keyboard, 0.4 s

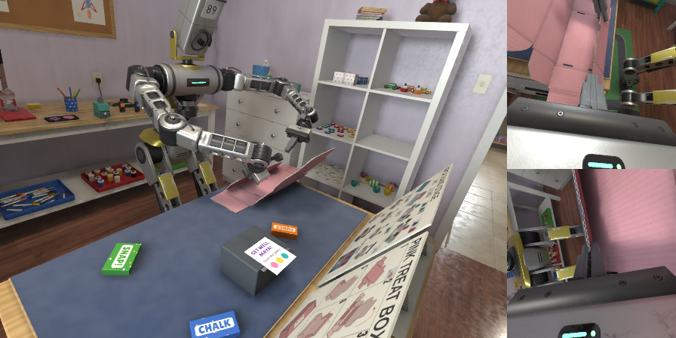R 37 445 930, -9 69 71, 62 60 -51, 2. L 193 382 1101, -49 64 -59, -77 0 63, 0. Base. Camera 494, 4 41 91, 99 -11 0

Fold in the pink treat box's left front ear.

R> a12 r5 w10 k13 l15 x2 L> a6 f12 w34 k2 j1
